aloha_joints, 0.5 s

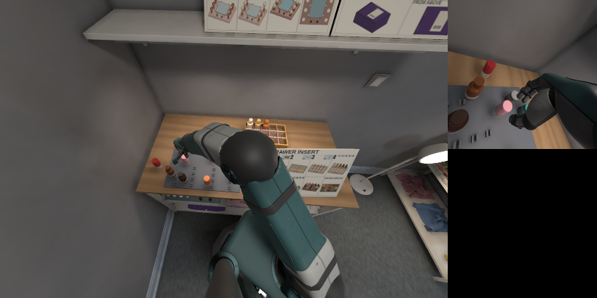R joints -76 43 96 4 0, 200 617 169, 0 0 -100, 24 97 0, 37, tips 15 21 124, 24 73 125, 7 73 126. Torso joints 713. Base. Head 35 58. Camera -4 213 850, 43 30 -85, 58 -82 0
[-1.324, 0.745, 1.680, 0.071, -0.008, 0.39, 0.015, 0.021, 0.124, 0.024, 0.073, 0.125, 0.007, 0.073, 0.126, 0.713, 0.000, 0.000, 0.000, 0.615, 1.014]

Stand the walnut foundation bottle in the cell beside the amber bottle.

[-1.484, 0.834, 1.540, 0.123, -0.003, 0.39, 0.015, 0.020, 0.124, 0.024, 0.072, 0.125, 0.007, 0.073, 0.125, 0.713, 0.000, 0.000, 0.000, 0.615, 1.014]
